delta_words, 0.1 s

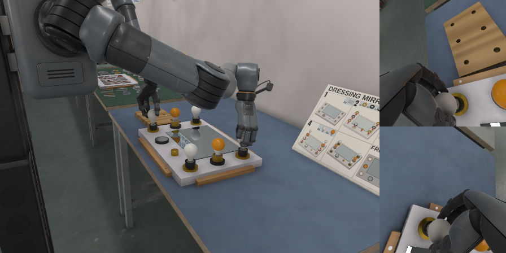R 195 402 932, -12 91 39, 7 40 -91, 40, tips 17 14 124, 26 72 125, 6 69 125, -13 40 67. L -157 398 1179, 20 95 -25, 72 -32 -62, 37, tips 17 -17 124, 26 -71 125, 6 -70 125, -13 -40 66. Base. Camera 507, 0 36 93, 100 -1 0

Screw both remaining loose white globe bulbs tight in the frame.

R away 1 cw 5 close 17t501512499i500495499m500496498r500500498 L right 0 close 16t501480496i499511497m500510497r500500497 B500500500
